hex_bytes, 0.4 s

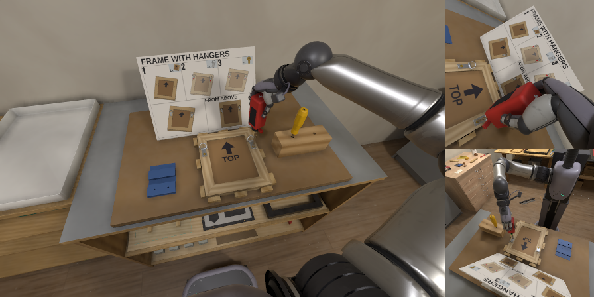R 109 355 425, -1 100 -3, -62 2 79, 35, tips 17 16 104, 15 64 106, 2 63 105, -11 56 102. Base. Head -12 52. Camera 579, 0 79 62, 100 0 0

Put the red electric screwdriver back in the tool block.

8097F86B8800800800BF47F87FC80D80080080080C7F67EE8077D87FF800800800800800
